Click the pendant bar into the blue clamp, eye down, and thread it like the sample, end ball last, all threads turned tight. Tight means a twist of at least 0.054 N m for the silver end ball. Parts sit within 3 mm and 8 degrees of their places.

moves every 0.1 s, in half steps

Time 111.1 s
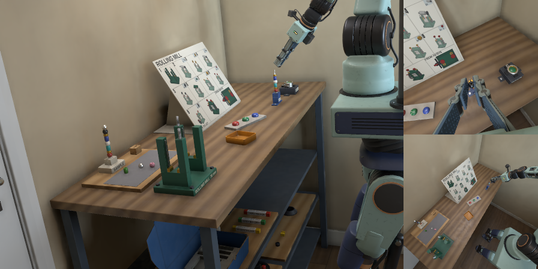C519 R567596707449575542563500577014e630492611

R479502512
R477504513
R482506509
R492506506
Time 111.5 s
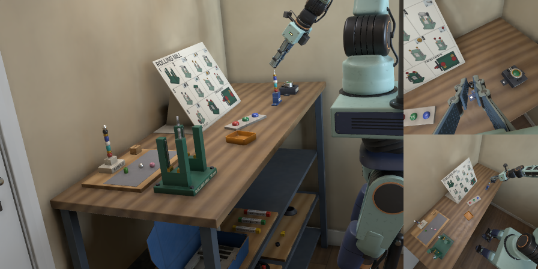C519 R562597710449575542563500577014e627493614

R498508501
R500510500
R500512500
R500522500
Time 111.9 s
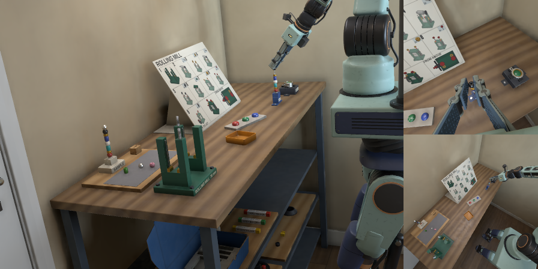C519 R562599710449575542564500577014e627495615

R499530498
R500522500
hold
hold
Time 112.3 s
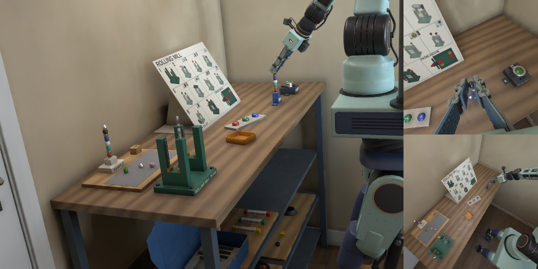C519 R562603710449575542563500577014e629497617

hold
hold
R500502500499500498511
hold
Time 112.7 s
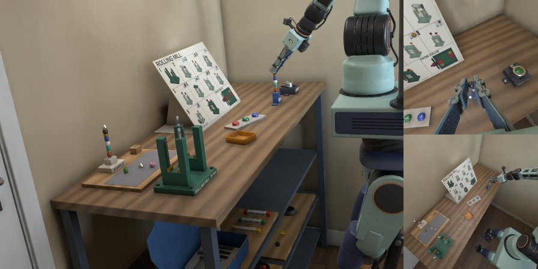C519 R562603710449575542563500577016e628497617

R498500501
hold
R503496498
R517486486
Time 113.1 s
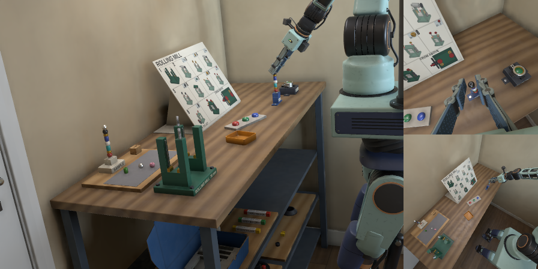C519 R562603710449575542563500577025e628496617

R532474472
R537468458e532474454
R529470449499498498500e524472450
R492480441497494495500e491466458
